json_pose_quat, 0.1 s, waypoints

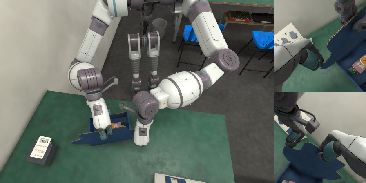R 703 -310 283, 21 1 -98, 98 5 21, 0, tips 21 50 152, 28 67 154, 6 67 154. L 725 -165 186, -23 5 -97, -96 17 24, 0, tips 21 -50 153, 30 -64 154, 6 -63 154. Base. Camera 897 -195 930, -50 6 -86, 15 99 -2
{"right": {"position": [0.703, -0.310, 0.283], "rotation": [0.074, 0.686, 0.720, 0.076], "gripper": 0.000, "thumb": [0.021, 0.050, 0.152], "index": [0.028, 0.067, 0.154], "middle": [0.006, 0.067, 0.154]}, "left": {"position": [0.725, -0.165, 0.186], "rotation": [0.073, 0.639, -0.760, -0.095], "gripper": 0.000, "thumb": [0.021, -0.050, 0.153], "index": [0.030, -0.064, 0.154], "middle": [0.006, -0.063, 0.154]}, "base": [0.000, 0.000, 0.000]}

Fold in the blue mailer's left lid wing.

{"right": {"position": [0.704, -0.310, 0.278], "rotation": [0.071, 0.681, 0.725, 0.074], "thumb": [0.025, 0.077, 0.140], "index": [0.029, 0.048, 0.146], "middle": [0.007, 0.059, 0.149]}, "left": {"position": [0.700, -0.166, 0.186], "rotation": [0.072, 0.640, -0.759, -0.095], "gripper": 0.001, "thumb": [0.021, -0.051, 0.152], "index": [0.030, -0.062, 0.154], "middle": [0.006, -0.064, 0.154]}, "base": [0.000, 0.000, 0.001]}
